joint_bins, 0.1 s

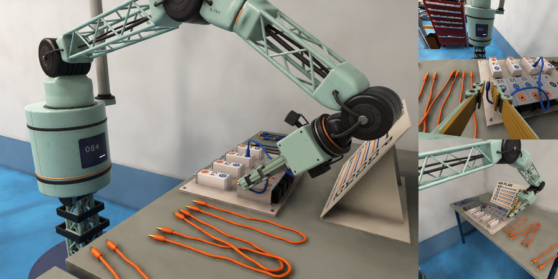R joints 7 73 52 6 105 7, 818 -61 886, -74 20 -64, 26 96 0, 22. Torso joints 155. Base. Camera 1077 -735 1208, -48 83 -29, 87 50 0

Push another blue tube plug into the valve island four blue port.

129 128 129 130 127 130 32 128 128 128 128
